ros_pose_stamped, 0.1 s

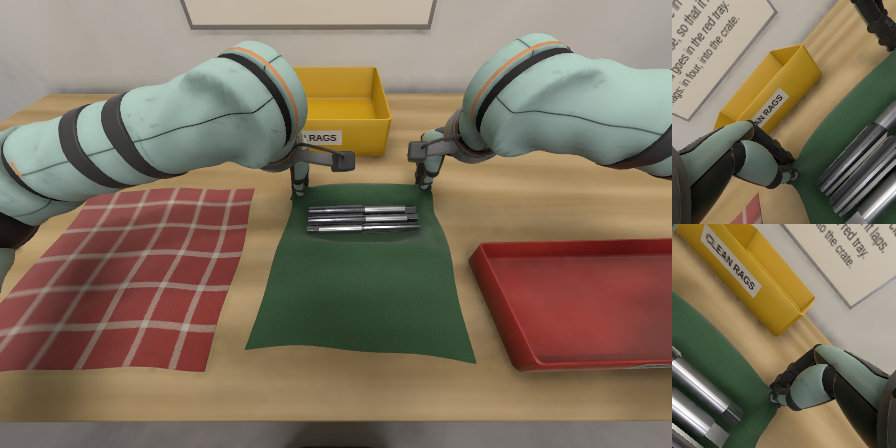R 596 -143 32, 2 1 -100, 100 0 2, 0, tips 12 33 105, 18 40 105, 3 39 104. L 581 56 33, 2 0 -100, -100 0 -2, 0, tips 11 -32 105, 18 -39 104, 3 -38 106. Base. Head 0 28. Camera 286 -1 298, 63 0 -77, 0 -100 0
right_pose: {position: {x: 0.5963, y: -0.1433, z: 0.0323}, orientation: {x: 0.706, y: 0.708, z: 0.010, w: 0.006}}
right_gripper: {position: 0.0000}
right_thumb: {thumb_x: 0.0124, thumb_y: 0.0326, thumb_z: 0.1049}
right_index: {index_x: 0.0180, index_y: 0.0404, index_z: 0.1049}
right_middle: {middle_x: 0.0034, middle_y: 0.0387, middle_z: 0.1043}
left_pose: {position: {x: 0.5806, y: 0.0558, z: 0.0326}, orientation: {x: -0.707, y: 0.707, z: -0.008, w: 0.008}}
left_gripper: {position: 0.0000}
left_thumb: {thumb_x: 0.0115, thumb_y: -0.0315, thumb_z: 0.1048}
left_index: {index_x: 0.0178, index_y: -0.0389, index_z: 0.1044}
left_middle: {middle_x: 0.0033, middle_y: -0.0384, middle_z: 0.1057}
base: {forward: 0.0000, left: 0.0000, turn_left: 0.000}
head: {pan: 0.001, tilt: 0.487}

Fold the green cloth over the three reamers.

right_pose: {position: {x: 0.6109, y: -0.1386, z: 0.0331}, orientation: {x: 0.706, y: 0.708, z: 0.011, w: 0.006}}
right_thumb: {thumb_x: 0.0162, thumb_y: 0.0627, thumb_z: 0.0895}
right_index: {index_x: 0.0149, index_y: 0.0215, index_z: 0.0944}
right_middle: {middle_x: 0.0044, middle_y: 0.0305, middle_z: 0.0997}
left_pose: {position: {x: 0.5952, y: 0.0606, z: 0.0333}, orientation: {x: -0.707, y: 0.707, z: -0.009, w: 0.009}}
left_thumb: {thumb_x: 0.0164, thumb_y: -0.0609, thumb_z: 0.0902}
left_index: {index_x: 0.0151, index_y: -0.0211, index_z: 0.0944}
left_middle: {middle_x: 0.0046, middle_y: -0.0285, middle_z: 0.0998}
base: {forward: -0.0135, left: -0.0045, turn_left: -0.002}
